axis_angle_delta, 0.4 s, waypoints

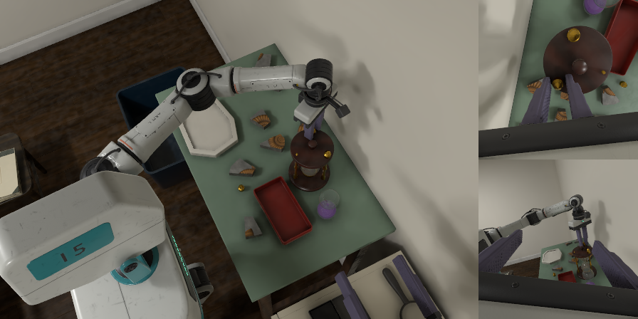R 480 -213 449, 4 100 -7, 92 -7 -38, 128. L 603 232 186, 0 0 -100, -89 -46 0, 27. Base. Camera 235 -337 1370, 11 43 -89, 91 -40 -8

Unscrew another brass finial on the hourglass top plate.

right position: 0.0 0.0 0.0
left position: 0.0 0.0 -0.1; rotation: 0.00 0.00 -1.00 54.9
base: 0.0 0.0 0.0
